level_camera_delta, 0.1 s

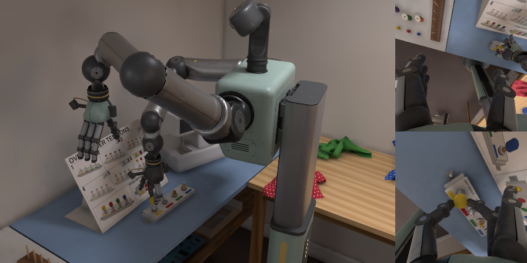R -147 965 1441, 0 100 0, -45 0 89, 21, tips 0 -21 145, 23 87 141, 0 17 146, -23 78 145. L -271 618 1197, 0 100 0, 41 0 91, 126, tips 0 76 145, 23 -74 147, 0 -74 147, -23 -74 147. Base. Camera 1047, 1 43 90, 100 -2 0

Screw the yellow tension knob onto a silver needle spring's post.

R500503500500500500485t500508497i500502499m500486495r500500500 L500500500 B500500500
